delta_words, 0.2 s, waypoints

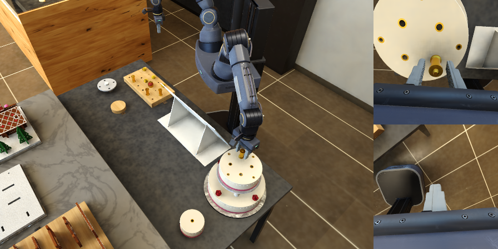R -187 1031 1779, 0 100 0, -22 0 98, 0. L 245 997 722, 0 100 0, -61 0 79, 39. Base. Camera 1235, 0 75 66, 100 0 0

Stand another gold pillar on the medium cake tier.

R right 0 tipaway 0 open 1 L up 5 B500500500
